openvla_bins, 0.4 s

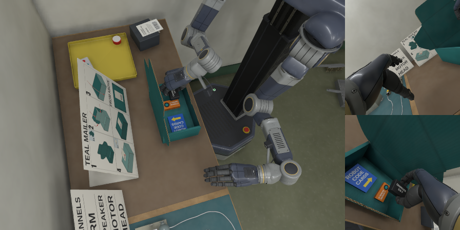R 0 -101 1080, -12 24 96, -96 23 -18, 35, tips 15 21 124, 23 71 125, 6 71 125, -10 43 56, -22 42 51. L 162 213 928, -69 32 65, 72 27 64, 96, tips 15 12 123, 21 -106 124, 4 -106 125, -13 -107 122, -28 -104 102. Base. Camera 1058, 6 -43 -90

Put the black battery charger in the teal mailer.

127 131 135 128 128 128 55 128 128 128 128 128 128 128 128 128 128 128 128 128 128 128 128 128 128 128 128 128 255 128 128 128 128 128 128 128 128 128 128 128 128 128 128 128 128 128 128
